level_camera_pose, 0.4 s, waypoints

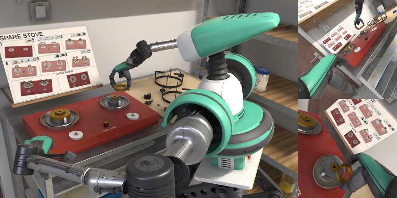R -101 583 1300, 0 100 5, -91 -2 42, 58, tips 15 10 124, 24 83 126, 6 83 125, -10 42 56, -22 42 51. L -284 609 762, -6 92 39, 13 39 -91, 90, tips 15 6 125, 21 -99 126, 4 -99 125, -12 -100 122, -28 -99 104. Base. Camera 729, 2 44 90, 100 -5 0
R475646575500600505409498542058t500500500i500500500m500500500r500500500l500500500 L429652440494592539513539409090t500500500i500500500m500500500r500500500l500500500 B500500500

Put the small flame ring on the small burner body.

R468651567500600505409498541043t500517498i499491499m500491499 L429652441494592539513539409090l500499500
